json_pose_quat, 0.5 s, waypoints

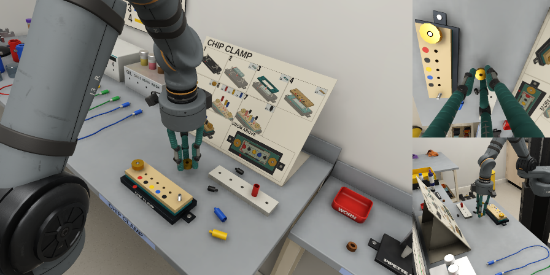R 301 -451 44, 5 -14 -99, 97 -21 8, 27. Base. Camera -195 -233 502, 72 -39 -57, -40 -91 10
{"arm": {"position": [0.301, -0.451, 0.044], "rotation": [0.072, 0.777, 0.624, -0.023], "gripper": 0.027}, "base": [0.000, 0.000, 0.000]}

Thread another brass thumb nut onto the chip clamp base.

{"arm": {"position": [0.274, -0.437, 0.079], "rotation": [0.145, 0.379, 0.903, -0.141], "gripper": 0.021}}
